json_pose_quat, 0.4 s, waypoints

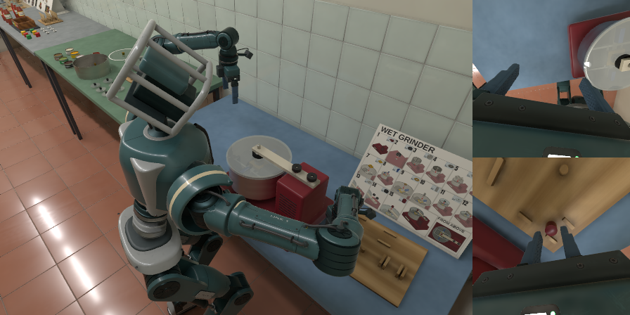R 442 -323 52, 0 0 -100, -26 -97 0, 34. L 364 248 355, -1 1 -100, -18 -98 0, 110. Base. Camera -117 -727 952, 34 68 -65, 88 -48 -4
{"right": {"position": [0.442, -0.323, 0.052], "rotation": [0.001, -0.991, 0.131, -0.001], "gripper": 0.034}, "left": {"position": [0.364, 0.248, 0.355], "rotation": [0.003, -0.996, 0.091, 0.005], "gripper": 0.110}, "base": [0.000, 0.000, 0.000]}

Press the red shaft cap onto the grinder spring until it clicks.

{"right": {"position": [0.442, -0.323, 0.025], "rotation": [0.002, -0.991, 0.131, 0.002]}}
